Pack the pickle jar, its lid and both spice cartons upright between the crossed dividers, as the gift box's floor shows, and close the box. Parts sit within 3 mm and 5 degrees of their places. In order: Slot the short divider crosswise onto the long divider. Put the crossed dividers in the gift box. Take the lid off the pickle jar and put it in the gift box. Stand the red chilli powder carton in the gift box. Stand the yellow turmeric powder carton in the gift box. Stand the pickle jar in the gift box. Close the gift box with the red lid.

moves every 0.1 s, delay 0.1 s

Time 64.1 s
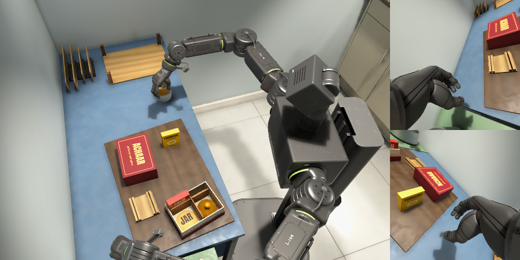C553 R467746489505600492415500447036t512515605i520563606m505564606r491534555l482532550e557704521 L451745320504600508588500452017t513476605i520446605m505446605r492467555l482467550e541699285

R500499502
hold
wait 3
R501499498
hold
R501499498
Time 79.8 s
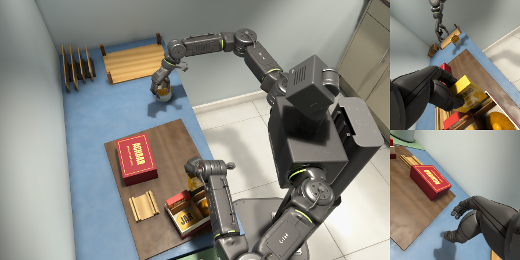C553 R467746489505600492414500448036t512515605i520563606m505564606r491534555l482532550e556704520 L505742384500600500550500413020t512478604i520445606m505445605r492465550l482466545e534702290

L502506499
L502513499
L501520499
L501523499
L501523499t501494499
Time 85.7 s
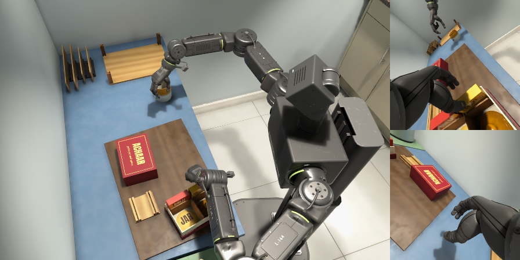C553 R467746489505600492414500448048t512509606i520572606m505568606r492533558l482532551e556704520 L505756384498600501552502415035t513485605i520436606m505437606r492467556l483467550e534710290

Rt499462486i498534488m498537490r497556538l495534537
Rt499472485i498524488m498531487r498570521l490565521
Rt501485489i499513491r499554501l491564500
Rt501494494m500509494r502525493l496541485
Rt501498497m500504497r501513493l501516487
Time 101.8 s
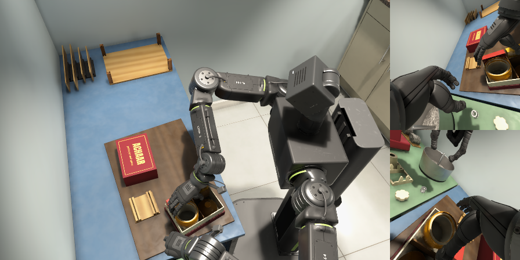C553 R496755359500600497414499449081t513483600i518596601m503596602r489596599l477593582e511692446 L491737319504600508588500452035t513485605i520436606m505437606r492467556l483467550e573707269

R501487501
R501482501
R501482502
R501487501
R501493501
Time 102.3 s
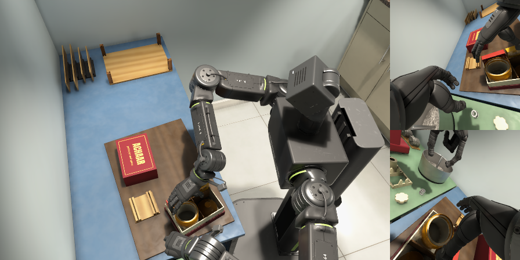C553 R496749359500600497414498449081t513483600i518596601m503596602r489596599l477593582e511690447 L491737319504600508588500452035t513485605i520436606m505437606r492467556l483467550e573707269

hold
hold
hold
B499496506
B498488516
B497479529
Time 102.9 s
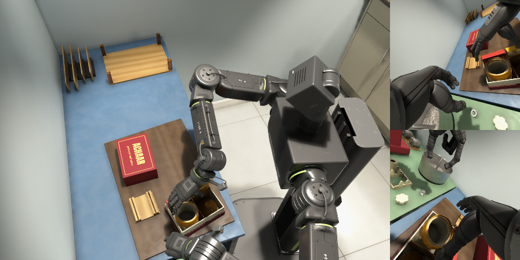C553 R497749358500600497415499448081t513483600i518596601m503596602r489596599l477593582e511689447 L492738318504600508589500453035t513485605i520436606m505437606r492467556l483467550e576707270

B496471540
B495464550
B494457559
B494451567
B494447573
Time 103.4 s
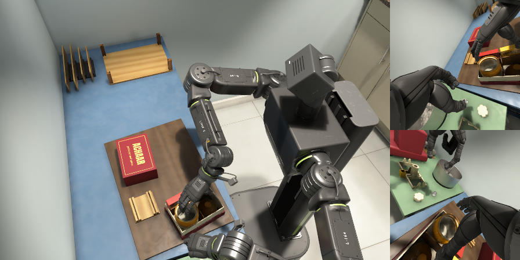C553 R509749359501600497428499431081t513483600i518596601m503596602r489596599l477593582e504689449 L513737319502600509596500473035t513485605i520436606m505437606r492467556l483467550e602707287

B494444578
B493442581
B493441582
B494442580
B494444577
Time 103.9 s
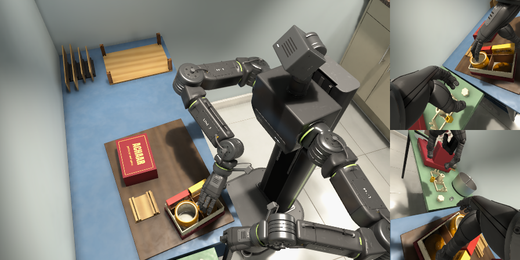C553 R523748363502600497449498414081t513483600i518596601m503596602r489596599l477593582e494690448 L538737326500600509600500500035t513485605i520436606m505437606r492467556l483467550e634707321

B494447573
B494451567
B495457560
B495464550
B496472540
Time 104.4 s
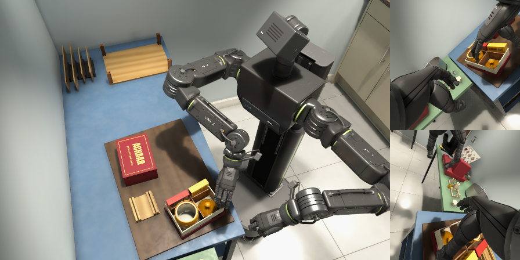C553 R535749370502600498471498404081t513483600i518596601m503596602r489596599l477593582e487690445 L558737338498600508597500524035t513485605i520436606m505437606r492467556l483467550e652707354

B497480528
B498488517
hold
hold
hold
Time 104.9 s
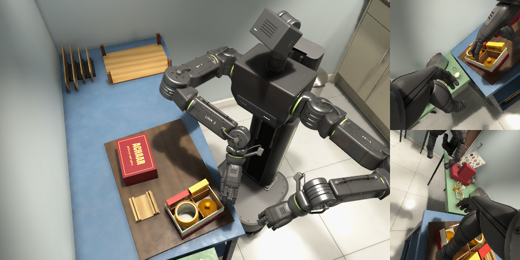C553 R536749371502600498475499403081t513483600i518596601m503596602r489596599l477593582e485690444 L561737340497600508596500528035t513485605i520436606m505437606r492467556l483467550e655707363

hold
hold
hold
Lt508496500i501494500m500498500
Lt531481496i502478498m500487502r500501508l500500502
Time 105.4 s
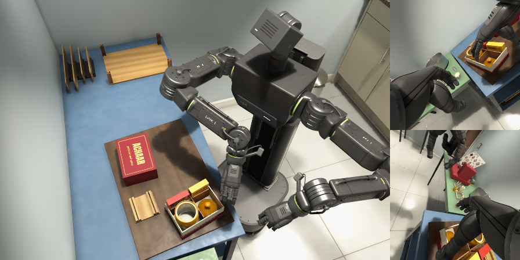C553 R536749371502600498475498403081t513483600i518596601m503596602r489596599l477593582e485689444 L561737340497600508596500528035t514484605i520435606m505436606r492467556l483467550e655707363

Lt543463484i502461490m499459497r497484537l498498519
Lt536449469i502455481m499444485r493443543l492474537
Lt508445462i501468482m498455484r493416519l483437525
Lt490459469i500483487m499473483r496429495l485433503
Lt489478483m499489490r500463484l489454486
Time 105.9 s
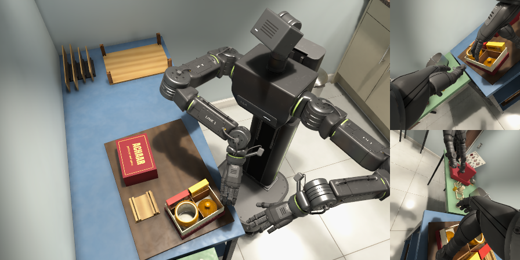C553 R537749371502600498475499403081t513483600i518596601m503596602r489596599l477593582e485689444 L561737340497600508596500528027t555421568i522385587m504377592r485392593l469414585e655707363

Lt493492494i500496495m500494494r501489491
Rl499502498 Lt497498500i500496495r500494494l500495495
Ri499499500m500497501 Lm500499498
Rt500502502i498497502m500480500r500487502l500497502 Li500498498m500500499
Rt500504503i496495503m500452485r501460497l501475508 Lm500500499
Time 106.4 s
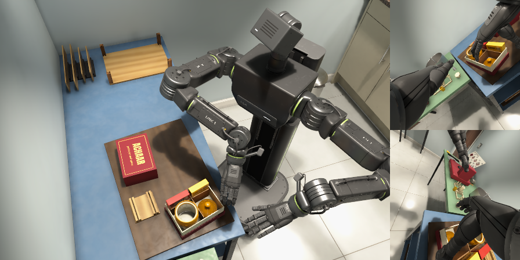C553 R537749371502600498475499403081t513483600i517595601m503590603r489593600l477592583e485689444 L561737340497600508596500528025t547413563i522380581m504372586r485379582l466397572e655707363

Rt500506503i496495503m501447466r502442474l505449496
Ri497495502m502464464r502453459l506445472
Rm502486477r502477464l504466461
Rr501495481l502490470
Rm500499495l500500487
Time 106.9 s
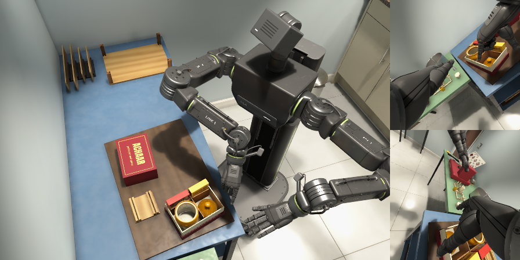C553 R537749371502600498475499403061t513489603i513589604m505537566r492534561l482532554e485689444 L561737340497600508596500528025t547413563i522379581m504371585r485379582l466397572e655707363

Rr500500495
R493500504500499500500m500500497r500500498 L495500507500500499500
R484501508500498500500r500500498 L489502515500500498500
R466503515500495500500r500500499 L476505530500500496500
R450505522500493499500 L464507544500500495500
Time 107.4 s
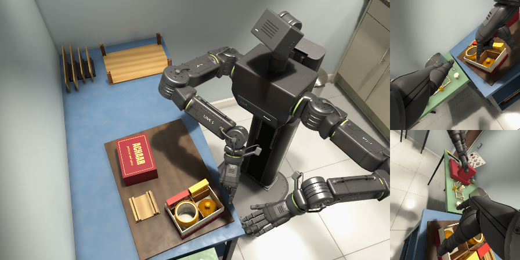C553 R530749373502600498479499402061t513489603i513589604m505537563r492533556l482532550e481690448 L557739345500600509596498528025t547413563i522379581m504371585r485379582l466397572e653707361

R436506527500491499500e459508552 L454509556501500493500
R430507530500491499500e461508558 L450510561501500493500
R428508531500490499500e466508561 L449510563501500492500
R428507531500490500500 L450511563500500493500e425489482
R427507532501490500500 L450511564501500493500e420482488
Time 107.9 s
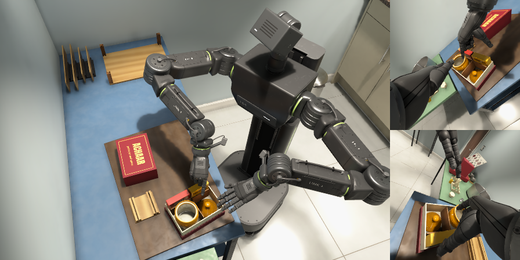C553 R504752384504600499491499400061t513489603i513589604m505537563r492534556l482532550e465694471 L538743367510599510595488528025t547413563i522379581m504371585r485379582l466397572e629704352

R427507531501490500500 L449511564501500493500e416474496
R426508532501490499500 L449511564501500493500e414469505
R427508531500490499500 L449511564501500492500e412467515
R427508531500490500500 L450511563501500492500e413471524
R427507531500490500500 L450511563500500493500e414480532
